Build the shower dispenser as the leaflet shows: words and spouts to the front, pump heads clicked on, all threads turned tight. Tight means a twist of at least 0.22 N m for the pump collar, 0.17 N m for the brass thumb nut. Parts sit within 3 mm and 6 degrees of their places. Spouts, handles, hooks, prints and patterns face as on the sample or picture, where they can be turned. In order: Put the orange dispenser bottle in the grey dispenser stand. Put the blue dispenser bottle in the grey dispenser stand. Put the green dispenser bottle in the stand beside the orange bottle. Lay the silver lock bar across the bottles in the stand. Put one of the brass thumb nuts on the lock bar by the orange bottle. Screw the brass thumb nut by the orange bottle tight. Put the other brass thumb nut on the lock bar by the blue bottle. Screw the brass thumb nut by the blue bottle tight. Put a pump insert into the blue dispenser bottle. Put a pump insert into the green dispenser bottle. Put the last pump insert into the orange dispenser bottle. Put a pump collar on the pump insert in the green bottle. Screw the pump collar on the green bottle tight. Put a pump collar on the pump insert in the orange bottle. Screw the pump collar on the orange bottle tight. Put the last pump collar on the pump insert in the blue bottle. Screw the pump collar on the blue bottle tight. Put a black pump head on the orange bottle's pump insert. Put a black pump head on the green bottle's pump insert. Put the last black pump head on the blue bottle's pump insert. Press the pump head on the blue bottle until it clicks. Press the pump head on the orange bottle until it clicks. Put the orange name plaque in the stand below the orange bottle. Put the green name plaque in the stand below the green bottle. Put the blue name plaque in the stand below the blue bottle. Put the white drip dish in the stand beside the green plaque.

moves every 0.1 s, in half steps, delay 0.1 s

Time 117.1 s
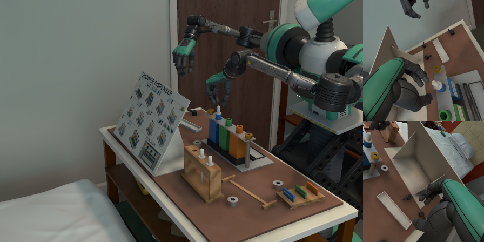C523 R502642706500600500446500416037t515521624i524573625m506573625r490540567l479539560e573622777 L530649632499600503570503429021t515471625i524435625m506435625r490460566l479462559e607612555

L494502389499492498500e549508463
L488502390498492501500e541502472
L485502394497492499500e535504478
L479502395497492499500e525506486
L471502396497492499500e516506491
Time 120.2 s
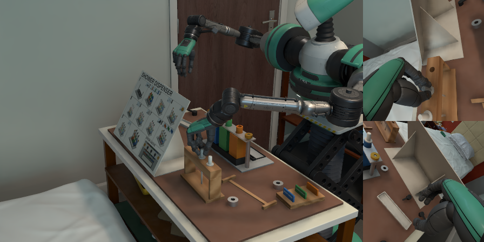C523 R502641706500600500446500416037t515521624i524573625m506573625r490540567l479539560e573622777 L511665571500600500581500442003t515464625i524447626m506445626r490459565l478461558e612621551

L500442500t502490497i499501498m500503498r500500497
L500416500r500500497l500500498
L503402501r500500497l500500498
L503396501i499504498r500500497l500500498e494452508
L502398506e491450511
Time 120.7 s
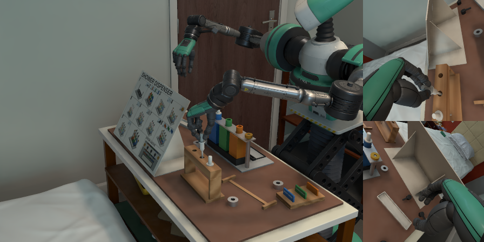C523 R502641706500600500446500416037t515521624i524573625m506573625r490540567l479539560e573622777 L511645571500600500581500442003t515462624i524444626m506444625r490460561l479460555e611612552

L509404522500498500500i499506498r500499497l500499498e501456508
L520416542
L530428562500498500500m500505498l500499498
L539450576t501491497r499499498
L540464586t501490497l500499499
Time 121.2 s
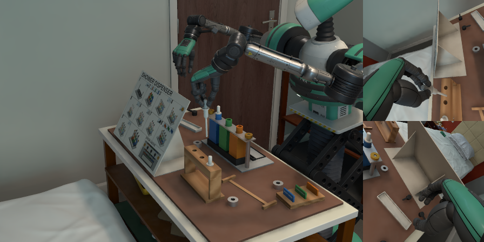C523 R502641706500600500446500416037t515521624i524573625m506573625r490540567l479539560e573622777 L516623581500600500582500443003t515462624i524445626m506444625r490459557l478459552e612602552

L541478588502498499500t501489497i498506498r499499499e515486493
L544494591t501489496m499506497r500499499e513488494
L544506591501498497500e510490497
L544512591e503490501
L544516591
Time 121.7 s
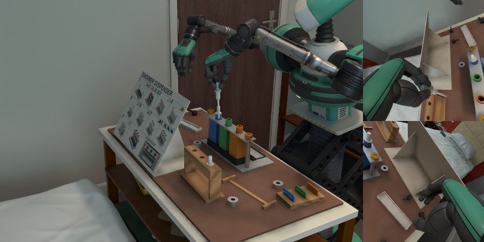C523 R501641706500600500446500416037t515521624i524573625m506573625r490540567l479539560e573622777 L527620606501600500583499445002t515462624i524444626m506444625r490457556l478458551e615599551

L544522591502498499500
L540522586
L528532562
L518540536501500497500
L509528516
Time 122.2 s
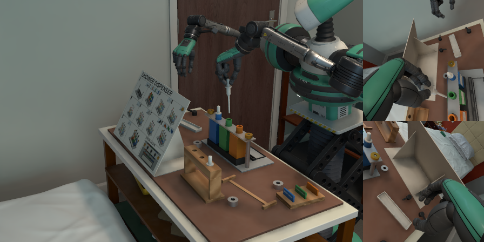C523 R502642706500600500446500416037t515521624i524573625m506573625r490540567l479539560e573622777 L538628627501600500584499445002t515462624i524444626m506444625r490457556l478458551e613600552

Le502496499
hold
hold
hold
hold
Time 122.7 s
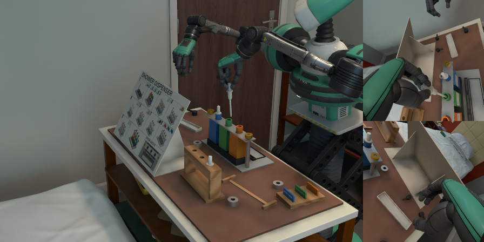C523 R502641706500600500446500416037t515521624i524573625m506573625r490540567l479539560e573622777 L538630628502600501584499445002t515462624i524444626m506444625r490457556l478458551e613599552

L502520499501500508500
L503542497502500514500
L505562496501500510500
L502572499
L500572500
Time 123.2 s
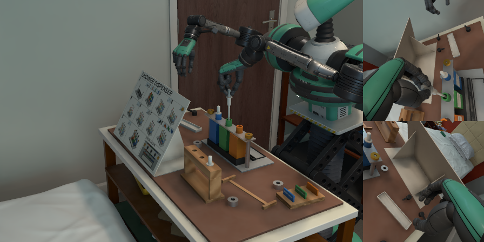C523 R502641706500600500446500416037t515521624i524573625m506573625r490540567l479539560e573622777 L539640627495600502584505445002t515462624i524444626m506444625r490457556l478458551e616605549

L500562500e503522495
L500546500e501514497
L500536500e501512497
L502532499
L502528499
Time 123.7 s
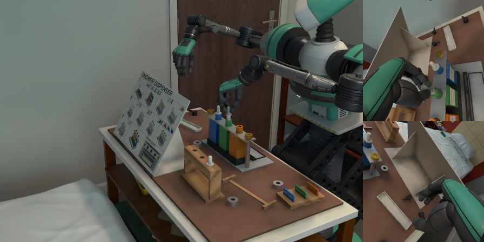C523 R502641706500600500446500416037t515521624i524573625m506573625r490540567l479539560e573622777 L539654628495600502584505445002t515462624i524444626m506444625r490457556l478458551e616610548

L500518500
hold
hold
Lt500493498i499506498m500504499
L500500500t500498499i500502499m500501499
Lt500501500i500499500m500499500
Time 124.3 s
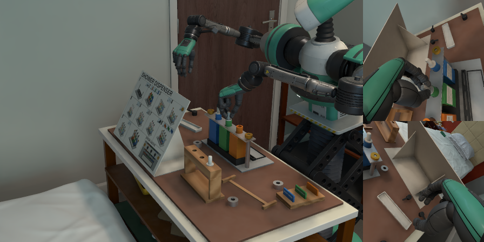C523 R502641706500600500446500416037t515521624i524573625m506573625r490540567l479539560e573622777 L539657628495600502584505445003t515462624i524445626m506444625r490457556l478458551e616611548

Lt500501500i500498500
Lt500501500i499498500m500498500
Lt500502500i500497500m500497500
Lt500506500i500493500m500494500r500501501l500501501
Lt500507500i500490499m500491500r500503503
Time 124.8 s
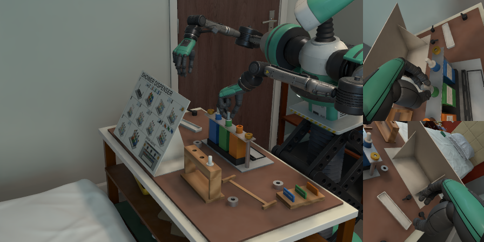C523 R502641706500600500446500416037t515521624i524573625m506573625r490540567l479539560e573622777 L539657628495600502584505445009t515465624i524441626m506441625r490457556l478458551e616611548

Li499491499m501491500r500502506l501502505
Li500497500m501497500r500501504l501501503
L500494500i500501500m500501500r500500503l501501505
L499468498t500501500m500502500r500499504l500501504
L496446489i500502500
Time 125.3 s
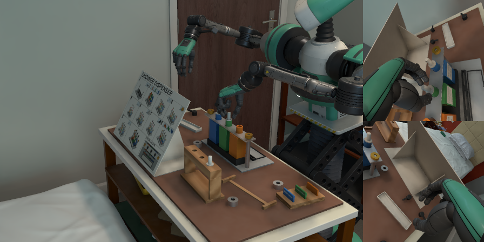C523 R502641706500600500446500416037t515521624i524573625m506573625r490540567l479539560e573622777 L539656628495600502584505445022t515471624i524433625m506434625r490460562l479461556e616610548

L488456456499500498500r500500502
L476478419r500500502l501500501
L468494401499502498500e529508485
L468500399499502498500r500500501e524506488
L468502401499502498500e522510489
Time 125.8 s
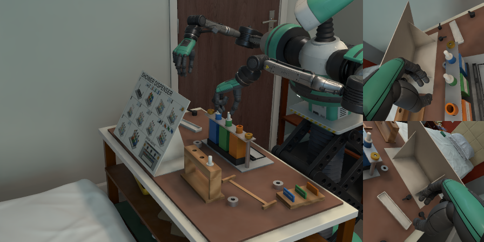C523 R502641706500600500446500416037t515521624i524573625m506573625r490540567l479539560e573622777 L533649610496600501583504445022t515471624i524435625m506434625r490459566l479461559e623610545

L468502401499502498500e511510494
L468502401
L468500401497502499500
L470504398
L468502401499502498500
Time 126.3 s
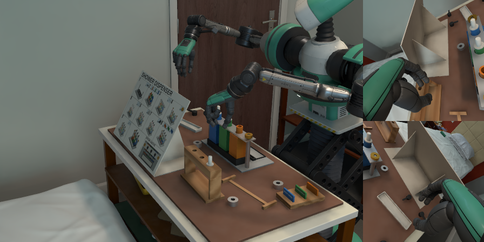C523 R502641706500600500446500416037t515521624i524573625m506573625r490540567l479539560e573622777 L524649583498600501582502443022t515472624i524435625m506434625r490459566l479461559e623613545

L468502401
L470504407
L478522431497502499500
L488538462
L495528485
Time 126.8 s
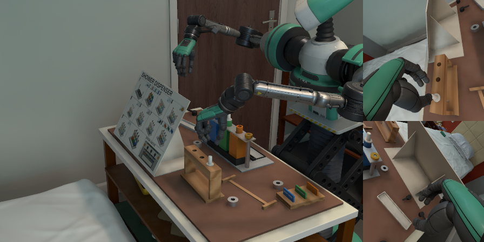C523 R502641706500600500446500416037t515521624i524573625m506573625r490540567l479539560e573622777 L517653560500600501581500442022t515472624i524435625m506434625r490459566l479461559e617616547

L499508496
Le504492499
hold
hold
L500520500
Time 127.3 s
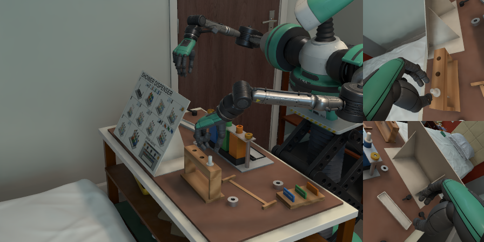C523 R502641706500600500446500416037t515521624i524573625m506573625r490540567l479539560e573622777 L517655559500600500581500442022t515472624i524435625m506434625r490459566l479461559e618616547

L500538500
L500542500
L502536499t500498500i500502500m500502500
L502522499t500496500i500505500m500505500
L500508500
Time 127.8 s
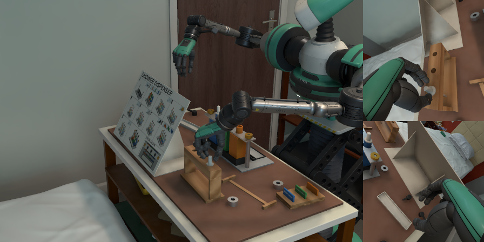C523 R502641706500600500446500416037t515521624i524573625m506573625r490540567l479539560e573622777 L517664559500600500581500442020t515471624i524436625m506435625r490459566l479461559e618620547

Lt500496500i500505500m500505500
Lt500497500i500505500m500505500
Lt500497500i500505500m500505500
Lt500497500i500505500m500505500
Lt500496500i500505500m500505500
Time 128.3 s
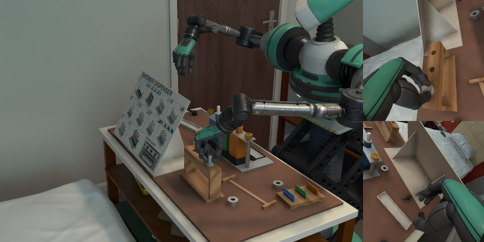C523 R502641706500600500446500416037t515521624i524573625m506573625r490540567l479539560e573622777 L517665558500600500581500442007t515466624i524444626m506444625r490459566l479461559e618620547

Lt501500500i500503500m500501500
Lt501496499i499502499m500502499
Lt501491497i499503498m500503498r500500497l500499498
L502502499t501488496i499505497m500504497l501500497
Li499505498r500500497l501500497
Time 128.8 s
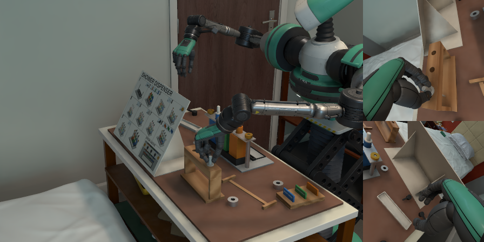C523 R502641706500600500446500416037t515521624i524573625m506573625r490540567l479539560e573622777 L517665559500600500581500442004t515464624i524446625m506445625r490459564l479461558e618620547

L503500501t501489497i498506498m499506498r500500497l501500497
Lm499506498r500500497
Lr500500497l500500498
Li499506498r500500497l500500498
L502484499
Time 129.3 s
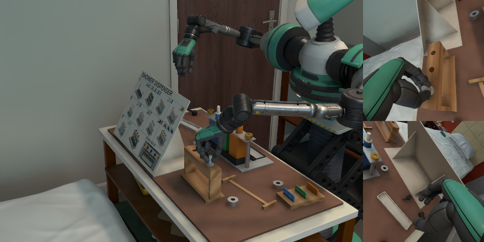C523 R502641706500600500446500416037t515521624i524573625m506573625r490540567l479539560e573622777 L517665559500600500581500442003t515464624i523446625m506445625r490460560l479461554e618620547

L502454499r500499498l500499498
L500420500
L501400502e491454505
L501390502r499499499l500499499e488448508
L499388504e485452513
